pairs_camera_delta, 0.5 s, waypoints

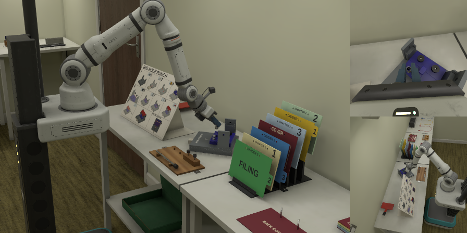R 189 31 2109, 61 58 54, 45 30 -84, 12. Base. Camera 850, 0 -94 -34

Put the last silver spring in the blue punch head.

position x=+6 y=+6 z=+10 rotation rx=+0.1 ry=+0.0 rz=-0.1 grip=-3 | base forward=+0 left=+0 turn_left=+0.0
